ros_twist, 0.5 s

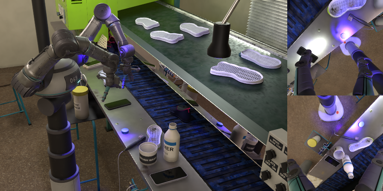R 272 48 1072, 0 0 -100, 0 100 0, 83, tips 0 -73 79, 8 73 80, -8 73 80. L 232 296 1026, 0 0 -100, 0 -100 0, 83, tips 0 50 96, 8 -49 97, -8 -49 97. Camera 901 -1082 1721, -35 82 -45, 92 39 1

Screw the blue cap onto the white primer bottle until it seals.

right_twist: {linear: {x: -0.001, y: 0.001, z: -0.089}, angular: {x: 0.00, y: 0.00, z: 0.00}}
right_gripper: {position: 0.083}
right_thumb: {thumb_x: 0.000, thumb_y: 0.000, thumb_z: 0.000}
right_index: {index_x: 0.000, index_y: 0.000, index_z: 0.000}
right_middle: {middle_x: 0.000, middle_y: 0.000, middle_z: 0.000}
left_twist: {linear: {x: -0.001, y: 0.000, z: -0.087}, angular: {x: 0.00, y: 0.00, z: 0.00}}
left_gripper: {position: 0.083}
left_thumb: {thumb_x: 0.000, thumb_y: 0.000, thumb_z: 0.000}
left_index: {index_x: 0.000, index_y: 0.000, index_z: 0.000}
left_middle: {middle_x: 0.000, middle_y: 0.000, middle_z: 0.000}
